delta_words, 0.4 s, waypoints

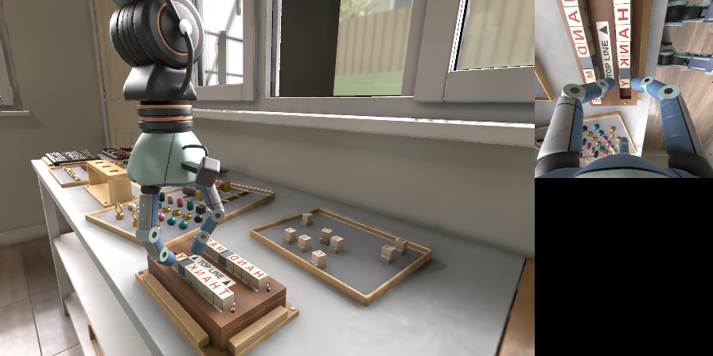R -112 180 332, 2 100 0, -98 2 -20, 88, tips 0 -23 147, 18 10 147, -97 56 127. Base. Camera 1003, 1 25 97, 100 -2 0

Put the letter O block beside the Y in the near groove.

R right 27 up 17 away 16 tipaway 1 cw 26 tipleft 1 close 1t500502500i500500500m500500499 B500500500
